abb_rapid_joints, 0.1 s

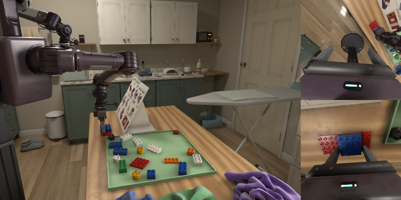R joints 87 43 -113 114 -68 -13 24, 379 -164 25, 0 0 -100, -70 -71 0, 73. L joints 163 19 -128 119 -48 55 -172, 370 66 370, 0 0 -100, 0 -100 0, 110. Torso joints 740. Base. Camera -440 -956 497, 84 48 -27, 49 -87 -1
T_ROB_R: MoveAbsJ [86.6,42.9,-113.2,114.2,-67.6,-12.6,23.7], vmax, fine, tool0;
T_ROB_R: g_MoveTo 72.5;
T_ROB_L: MoveAbsJ [163.0,19.0,-127.7,118.9,-48.3,55.4,-172.4], vmax, fine, tool0;
T_ROB_L: g_MoveTo 110.0;
Set_torso [740.2];
Set_base [0.0,0.0,0.0];

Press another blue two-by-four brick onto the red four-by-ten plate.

T_ROB_R: MoveAbsJ [88.3,43.8,-112.0,116.0,-69.5,-11.2,24.6], vmax, fine, tool0;
T_ROB_L: MoveAbsJ [162.9,19.0,-127.7,118.9,-48.3,55.3,-172.4], vmax, fine, tool0;
Set_base [-0.1,-0.1,0.0];
